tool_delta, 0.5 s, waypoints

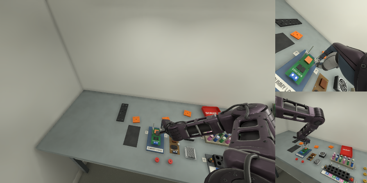R 149 650 384, -10 99 8, 5 -7 100, 1, tips 12 29 105, 13 48 106, 6 37 57, -8 34 51, -18 34 46. Base. Camera 759, 0 66 75, 100 0 0

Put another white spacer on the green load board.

R499500504500500500499t500507498i501493498m500500501r500500500l500500501 B500500500
